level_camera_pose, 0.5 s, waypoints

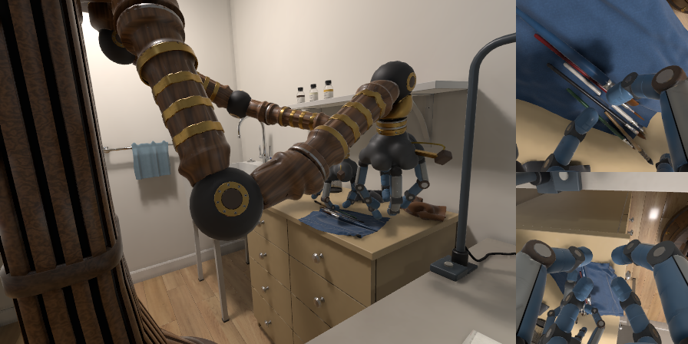R 309 210 614, 11 97 23, -96 5 28, 40, tips 0 -30 179, 30 0 179, 0 30 178, -30 0 179. L 269 310 869, 0 100 0, -88 0 -48, 21, tips 0 21 163, 146 0 158, 0 -20 163, -142 0 161. Base. Camera 494, -1 18 98, 100 7 0
R577552403511597523404505528040t500500500i500500500m500500500r500500500 L567578467500600500412500452021t500500500i500500500m500500500r500500500 B500500500

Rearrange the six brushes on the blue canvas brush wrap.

Rt500499500 L565574480500600501412501452022r496500496
